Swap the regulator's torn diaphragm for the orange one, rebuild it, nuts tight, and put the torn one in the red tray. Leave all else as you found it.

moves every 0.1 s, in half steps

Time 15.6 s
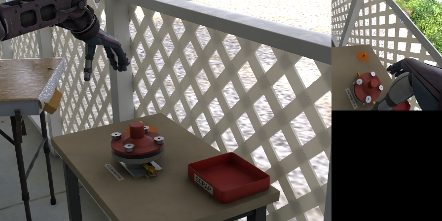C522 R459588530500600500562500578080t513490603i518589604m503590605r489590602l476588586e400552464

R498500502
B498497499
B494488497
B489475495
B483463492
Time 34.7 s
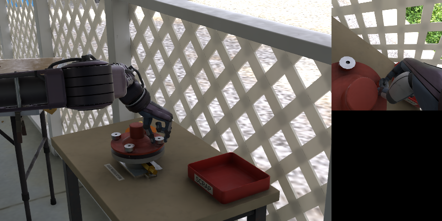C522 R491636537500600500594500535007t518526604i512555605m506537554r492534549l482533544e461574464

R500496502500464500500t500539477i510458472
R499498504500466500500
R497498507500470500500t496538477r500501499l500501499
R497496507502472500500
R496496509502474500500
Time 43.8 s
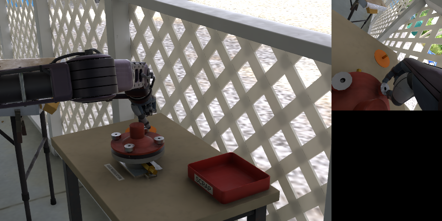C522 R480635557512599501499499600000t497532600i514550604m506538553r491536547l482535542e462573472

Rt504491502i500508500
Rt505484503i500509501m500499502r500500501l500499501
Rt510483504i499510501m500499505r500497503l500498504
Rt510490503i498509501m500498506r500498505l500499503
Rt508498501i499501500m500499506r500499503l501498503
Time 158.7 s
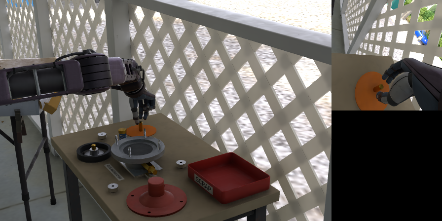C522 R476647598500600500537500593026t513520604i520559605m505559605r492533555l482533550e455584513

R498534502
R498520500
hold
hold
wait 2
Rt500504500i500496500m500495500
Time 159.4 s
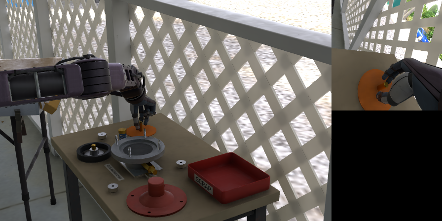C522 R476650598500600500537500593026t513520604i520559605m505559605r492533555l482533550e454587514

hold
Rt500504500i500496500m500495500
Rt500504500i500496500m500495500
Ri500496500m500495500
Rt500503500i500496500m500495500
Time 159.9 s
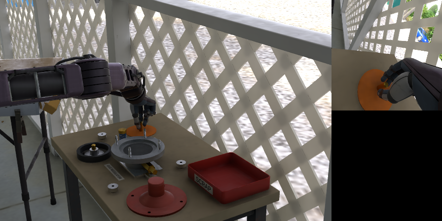C522 R476650598500600500537500593013t513526604i520552605m505550605r492533555l482533550e454587514

Rt500504500i500496500m500495500
Rt500504500i500496500m500495500
Rt500504500i500495500m500495500
Rt500499500i500495500m500499500
Rt500501500i500499500m500499499
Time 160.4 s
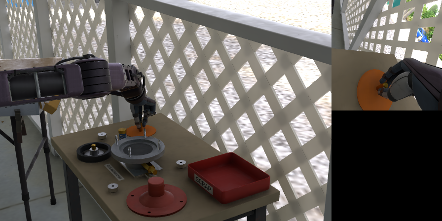C522 R476650598500600500537500593007t513527605i520547606m505546606r492533555l482533550e454587514

Rt500507498i499499499m500497498
Rt501512496i499498498m500495497r500500498l500500498
Rt501510497m500496499
Ri499496498m500496498r500500497l501500498
Rt500508498i499495499m500495498l501500498
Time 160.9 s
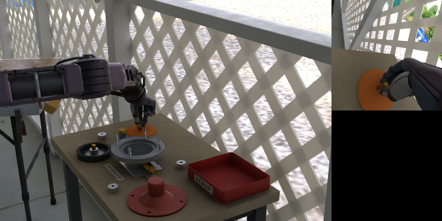C522 R476650598500600500537500593004t513530604i520548605m505546605r492533553l482533548e454587514

Rr500500498
Rr500500498l500500498
Rt500509497r500500498l500500498
R498494500t500510497r500500498
R497474496r499500498l500500498
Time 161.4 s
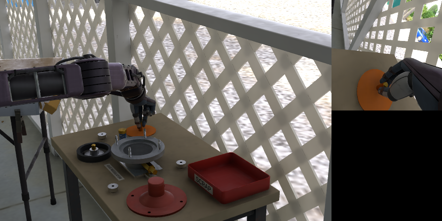C522 R476650598500600500537500593004t513529604i520548605m506545605r492533550l482533545e454587514

R498448490i499495498r499501498
R497420470l500501498e517440462
R496408448t500510497r500501499
R498410421t500511496m499494497r500501499
R499424405t500512496r500501499l500501499
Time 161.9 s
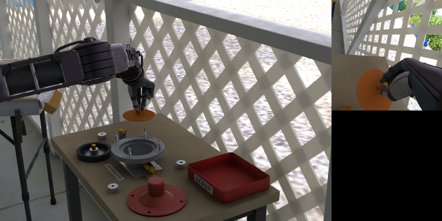C522 R476632587501600500537500593004t513530604i520548605m505545605r492534548l482534543e458574503

R500440390r500501499
R499454382i499494498r500501499
R498468378
R497480376e500494378
R497494376
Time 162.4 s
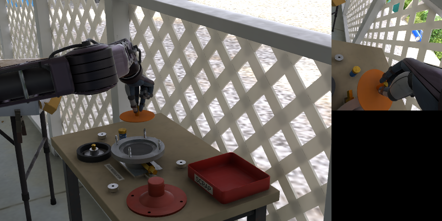C522 R477623559501600500537499593003t513530604i521548605m505545605r492535547l482535542e462569474

R499508382
R499524409
R499534439
R497528472
R496514491
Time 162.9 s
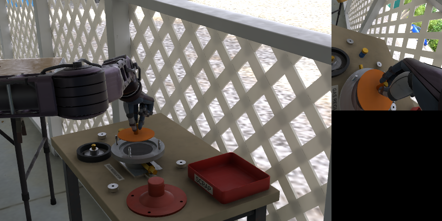C522 R477628542501600500537500593003t513530604i521548605m505545605r492535547l482535542e459574455

hold
hold
hold
R500508500497500492500
R502518500494500487500
R500528500492500481500
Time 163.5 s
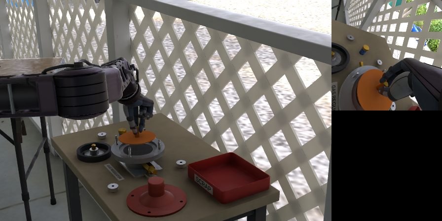C522 R477631542506600497537500593003t513530604i521548605m505545605r492535547l482535542e459574456

R498532502492500481500t501511496i498493497m500496498r500501500
R496530503495500487500
R496524501
R492514501
R490506502
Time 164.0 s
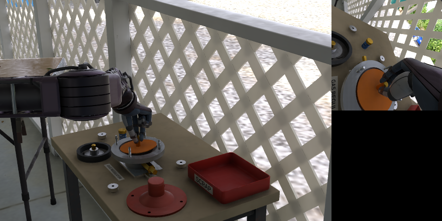C522 R477637542513599495537500593003t513530604i520548605m505545605r492536547l482535542e460576458

R492504503503500506500
R496506503504500511500
R500506500505500515500
R502506498507500515500
R502504498506500513500
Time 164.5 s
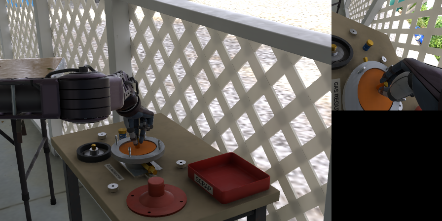C522 R477638542504600499537500593003t513530604i520548605m505545605r492536547l482535542e460577457

R502504498504500509500
R500502500501500506500e500496498
Re500496500
hold
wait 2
Rt501506498i499496499m500498499
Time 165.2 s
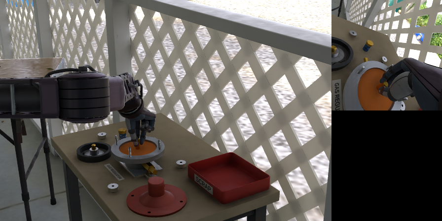C522 R477639542500600500537500593004t513529604i520548605m505545605r492536547l482535542e460577457

Rt500499500i500499500m500499500
Rt500498500i500502500m500502500
Rt500496500i500504500m500505500
Rt500491500i501511500m500514500r500500501l500500501
Rt500491500i500510500m500515500r500500503l500498504
Rt500495500i499506500m500510500r500499503l500499503
Ri499502500m500503500r500498505l500499505
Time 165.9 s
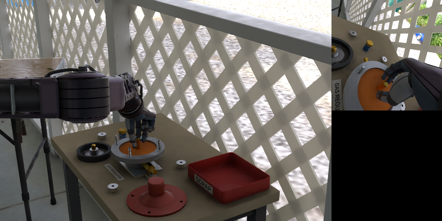C522 R477639542500600500537500593026t513520604i520559605m505560605r492536549l482533545e460577457

Rm500499500r500499503
Rr500500503l501499503
Rr500500502l501499502
Rl500500501
Rr500500501l500500501
Rr500500501
hold
R498496500
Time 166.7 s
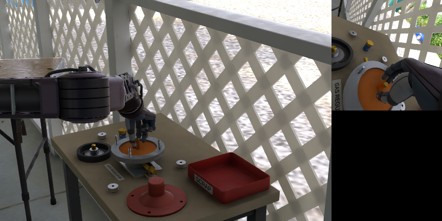C522 R477639542500600500537500593026t513520604i520559605m505559605r492535555l482533550e460577457

R498480500r500499501
R496462501
R484450503
R469450506
R439462511
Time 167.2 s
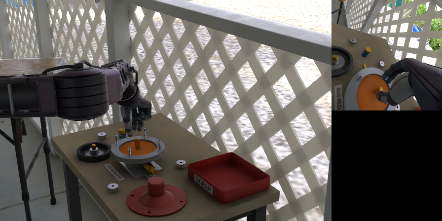C522 R474630543500600500537500593026t513520604i520559605m505559605r492534556l482533550e459575456

R412478518500498500500e500482512
R390498522
R382514524
R386536523
R400554521500498502500
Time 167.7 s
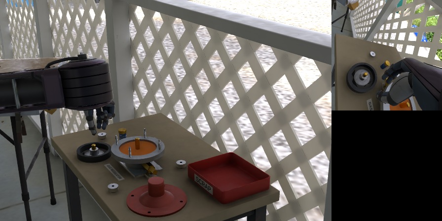C522 R449632548501600500537500593026t513520604i520559605m505559605r492534556l482533550e461573462

R429564513
R459564508
R484542503
hold
hold
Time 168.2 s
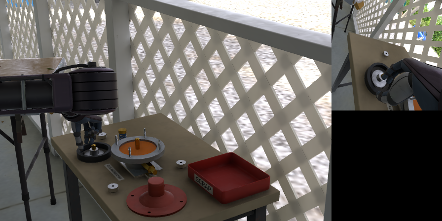C522 R442643549500600500536500593026t513520604i520559605m505559605r492534556l482533550e463579470

hold
R498520500t500503500i500498500m500499500
R498540500t500507498i500496499m500497499r500500498l500500499
R498550498t500502500i500499500m500499500r499500500l501500500e501526508
R498544500t499499500e503518508
R498528500r500500501l500500501
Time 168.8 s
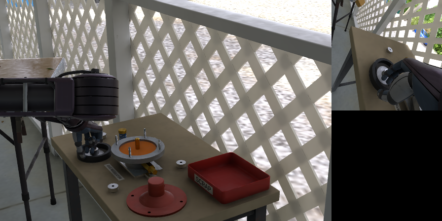C522 R442650549500600500536500593020t513524604i520557605m505557605r491534555l482533550e463583471

hold
hold
hold
Rt500504500i500495500m500496500
hold
Ri500495500m500496500
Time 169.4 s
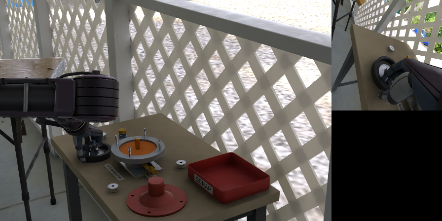C522 R442652549500600500536500593017t512524604i520554605m505554605r492534555l482533550e463583471

Rt500503500i500495500m500496500
Rt500503500i500495500m500496500
Ri500494500m500496500
Rt500503500i500494499m500496500
Rt500503500i500494499m500496500
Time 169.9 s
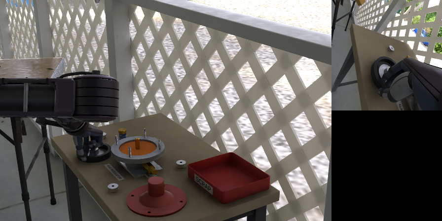C522 R442652549500600500536500593007t513528604i520547606m505549605r492534555l482533550e463583471

Rt500499500i500499499m500496500
Rt500501500m500499500
Rt501506498i499498499m500499499l500500499
Rt501511497i499495499m500497498r500500498l501500498
Rt501513496i498494498m500495497
Rr500500497l501500498
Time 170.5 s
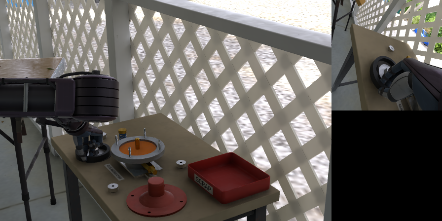C522 R442652549500600500536500593004t513529604i520545605m505547605r492534554l482533549e463583471

Ri498494498l501500498
Rr500500498
Rr500500498l500500498
Rr500500498l500500498
hold
R498498500r500500498l500500498
R498484500
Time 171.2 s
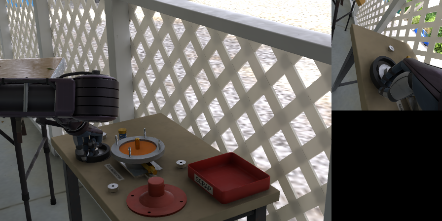C522 R442652549500600500536500593004t512529604i519545605m506547605r492533550l482533545e463583471

R498468500
R498450500r500501498l500501499
R498440500500502498500
R500430500500512498500
R504426499500524500500
